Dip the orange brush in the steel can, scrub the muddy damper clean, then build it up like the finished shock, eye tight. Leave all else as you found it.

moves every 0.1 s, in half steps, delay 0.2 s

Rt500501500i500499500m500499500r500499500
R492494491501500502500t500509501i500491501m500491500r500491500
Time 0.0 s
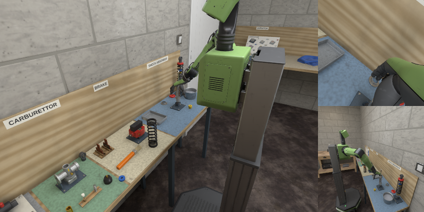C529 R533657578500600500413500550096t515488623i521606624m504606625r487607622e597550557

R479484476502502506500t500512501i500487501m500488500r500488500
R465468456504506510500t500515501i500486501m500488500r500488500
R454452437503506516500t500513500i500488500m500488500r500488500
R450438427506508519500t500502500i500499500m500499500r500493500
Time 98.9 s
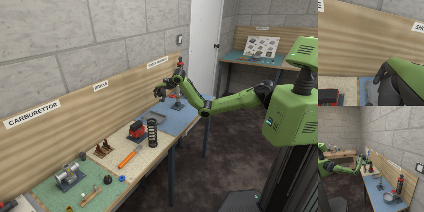C529 R492633503469594485448497585026t516518606i516576607m506544575r490540566e570646498

B499500569
B500500562
B500500554
B499500545
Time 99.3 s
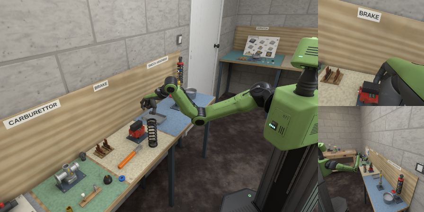C529 R478633462474594478429497571026t516518606i516576607m506544575r490540566e553646473

B499500536
R501498502 B499500526
R500498503500500500500 B500500515
hold
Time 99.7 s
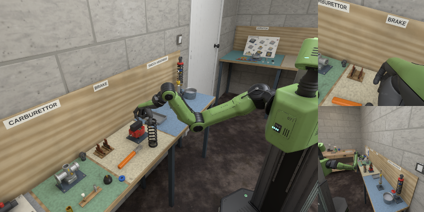C529 R475633443476594475422497563026t516518606i516576607m506544575r490540566e549646463

R500500503
hold
hold
hold
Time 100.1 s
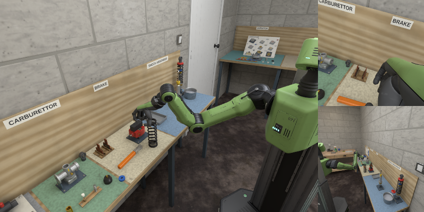C529 R474633441477594475421497562026t516518606i516576607m506544575r490540566e547645460

R485512492500498500500
R468528485500494500500
R451550474497492500500
R442566463497490500500
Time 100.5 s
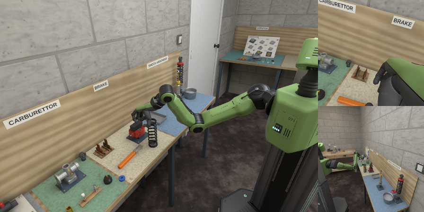C529 R473635440477594475421497561026t516518606i516576607m506544575r490540566e548646460

R439578457496488501500
R441586453497486503500
R448592452497486503500
R457596450496488501500
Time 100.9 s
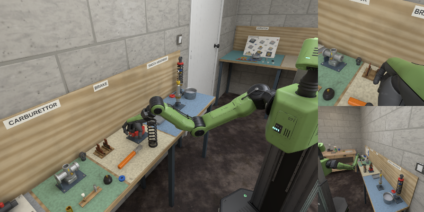C529 R461649432479593471416498554026t516518606i516576607m506544575r490540566e548647455

R467598449496488501500
R472596450496488501500
R483584456497490503500
R491566465497492503500
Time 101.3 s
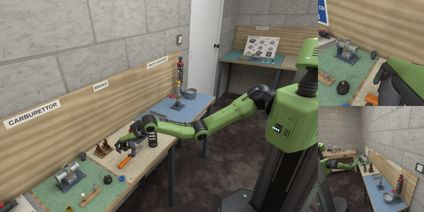C529 R452669421482593467411500546026t516518606i516576607m506544575r490540566e550649448

R497544479
R498522489498498501500
hold
hold
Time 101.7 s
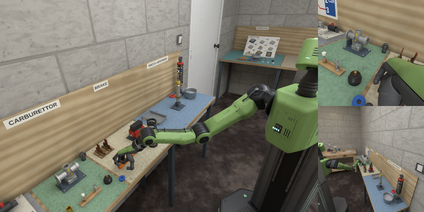C529 R450682415483592464409500542026t516518606i516576607m506544575r490540566e551651444

hold
R500500500
R499504498
R495520491500496500500
R491538481500494500500
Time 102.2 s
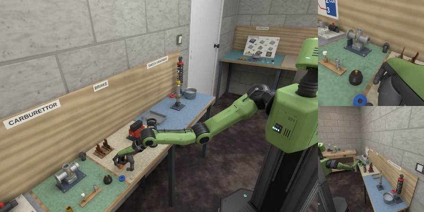C529 R450682414483592464409500541026t516518606i516576607m506544575r490540566e551651444

R492550478500494500500
R491550481500494500500
R494536487500494500500
R498522491
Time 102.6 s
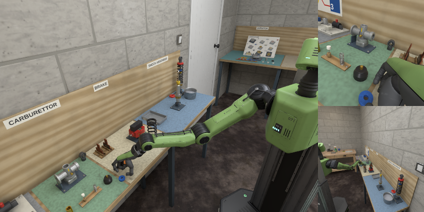C529 R449689411485592463408500538026t516518606i516576607m506544575r490540566e550649441

hold
hold
R500500500
hold
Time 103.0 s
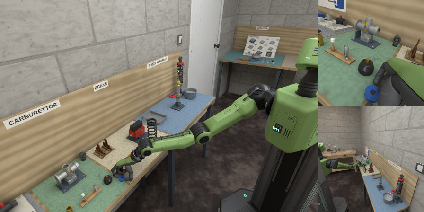C529 R448695409486592463407500536026t516518606i516576607m506544575r490540566e549647439

Rt501503500i501496500
Rt501504500
Ri501495500
R500500500t500503500i500496500
Ri500496500
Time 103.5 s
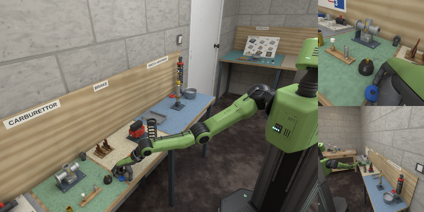C529 R448695409486592463407500536022t517521606i517572607m506544575r490540566e549647439

Ri500496500
Rt500503500i500496500
Rt500499500i500499500
Rt500502499i500498499m500500498r500500498
Rt500503499m500500497r500500497
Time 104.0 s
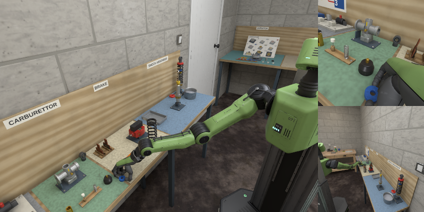C529 R448695409486592463407500536018t516523606i517568608m506544574r490540566e549647439

Rt501504499i501496499m500500497
Rm500500497r500500497
Rt500503499m500500497r500500497
Rm500500497
Rm500500497r500500497
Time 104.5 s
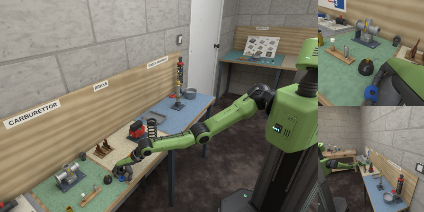C529 R448695409486592463407500536016t517525606i518568608m506544570r490540562e549647439

hold
Rm500500497r500501498
hold
R500502497
Rm500501499r500501499
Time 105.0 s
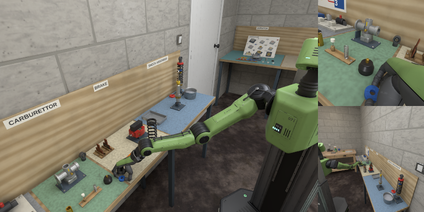C529 R448695409486592463407500536016t517525606i518568608m506544566r490541558e549647439

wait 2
R501482504
R502460509500504500500
R501438520498508501500
R503426531498510501500
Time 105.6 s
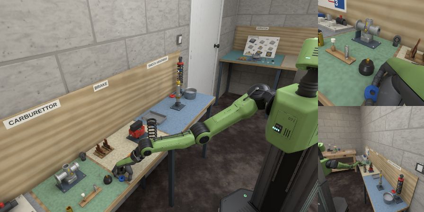C529 R448694409486592463407500536016t517525606i518568608m506545565r490542557e550648440

R498414544498514501500
R493404551497516503500
R496398554497518505500
R502398557497518505500
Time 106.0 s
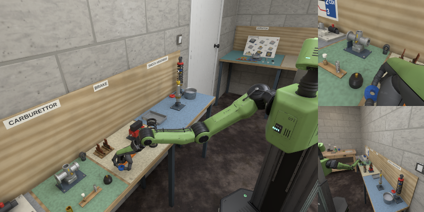C529 R448679416482591464410499543016t517525606i518568608m506545565r490542557e550649444

R507398557495520504500
R513398555495520504500
R520400554495518504500
R526404554497518505500
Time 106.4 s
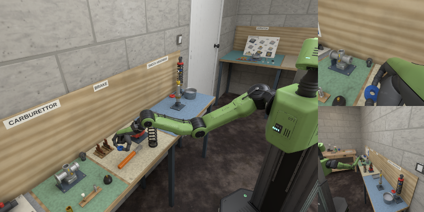C529 R448657428474589464417498555016t517525606i518568608m506545565r490542557e547645450

R528416547497516505500
R524434537495514504500
R518458524497510503500
R510478512
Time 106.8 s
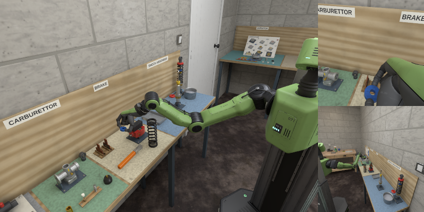C529 R452637439465587465425496566016t517525606i518568608m506545565r490542557e545641457

R505492506500502500500
hold
R500500500
hold
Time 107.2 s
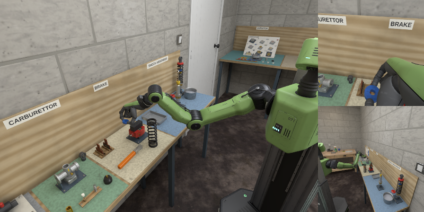C529 R455630442462586466428497570016t517525606i518568608m506545565r490542557e544639459

hold
hold
hold
R499498498
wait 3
R502496499
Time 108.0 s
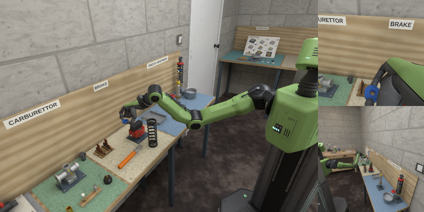C529 R455630442463586465428497569016t517525606i518568608m506545565r490542557e544639459

R502482499e500482500
R500464500e500464500
R500452500e500454500
R500454500e500454500
R500460500e500458500
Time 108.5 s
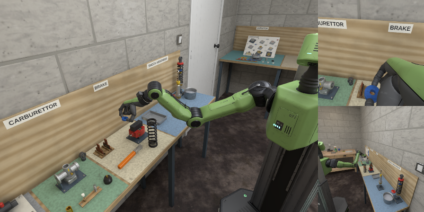C529 R455624442463586465428497569016t517525606i518568608m506545565r490542557e544633459

R500474500e500472500
hold
hold
hold
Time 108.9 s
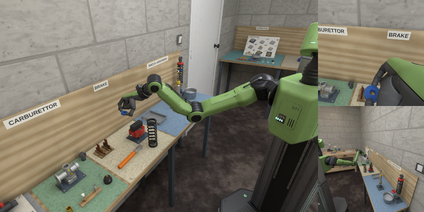C529 R455618442463586465428497570016t517525606i518568608m506545565r490542557e544627459

hold
hold
B500500498
B500500491
B500500478
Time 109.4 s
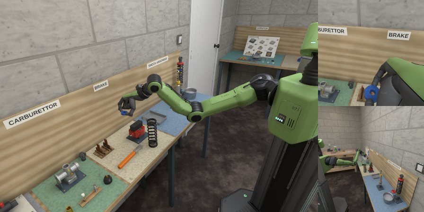C529 R455618442463586465428497570016t517525606i518568608m506545565r490542557e544627459

R501498502 B500500464
R501498504t500502500i501495498 B500500451
B500500441
R501500502 B500500434
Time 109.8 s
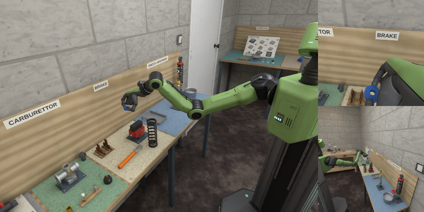C529 R457618457460586469434497575016t517525606i518568608m506545565r490542557e546627465

B500500428
B500500424
R501498502 B500500422
B500500423
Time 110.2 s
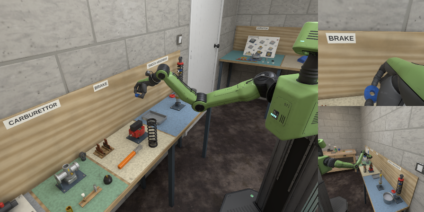C529 R468618497455586477450497587016t517525607i518567608m506545565r490542557e557627486

B500500427
R502500499500500500500 B500500433
R500500497 B500500440
B500500450
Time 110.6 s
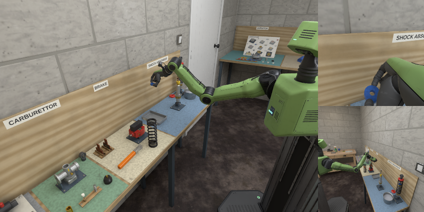C529 R489618537451586488471497596016t517525607i518567608m506545565r490542557e573627507

B500500461
R499500498 B500500474
B500500487
R497500497
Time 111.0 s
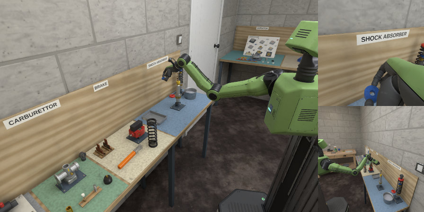C529 R507618559449586495484497599016t517525607i518567608m506545565r490542557e587627518

hold
hold
hold
R514490517500506500500
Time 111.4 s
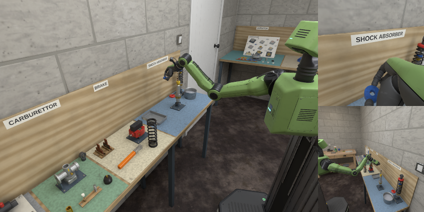C529 R508618561449586495485497599016t517525607i518567608m506545565r490542557e589627520

R532480534500512497500
R551470556499518496500
R567466574498524494500
R573470588495526491500
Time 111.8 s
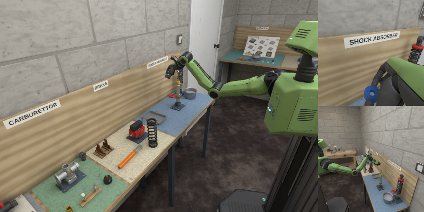C529 R512615566450587498490497600016t517525607i518567608m506545565r490542557e590625522

R574478592494522490500
R566492583497516487500
R553502568499510490500
R535506544501506492500
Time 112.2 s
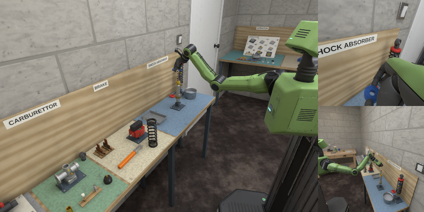C529 R527610585456590503507501600016t517525607i518567608m506545565r490542557e595617530

R520504523
R508502506502502499500
R503500500
hold
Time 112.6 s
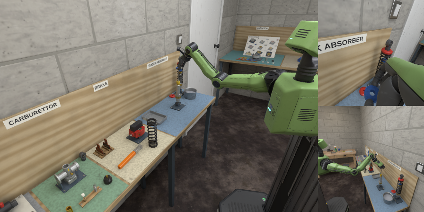C529 R533611593460592504511500599016t517525607i518567608m506545565r490542557e598613534

hold
hold
hold
R500500500
R503500500
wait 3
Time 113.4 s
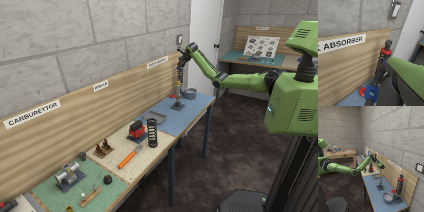C529 R534611593460592505512500599016t517525607i518567608m506545565r490542557e599614535

R500512500500502500500
R501522502500504500500
R501524502500504500500
R500516500
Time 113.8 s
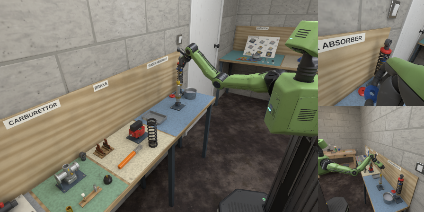C529 R534613593461592505513500599016t517525607i518567608m506545565r490542557e599614535

R500508497500502500500
hold
R500500500
hold
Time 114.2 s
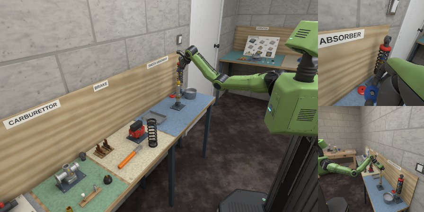C529 R534616594461592506515500599016t517525607i518567608m506545565r490542557e600617535

R500502500t500503498i500496498
R500520500500502500500
R500544500500506500500
R499564498500508500500
R499572498500508500500
R502568499500506500500
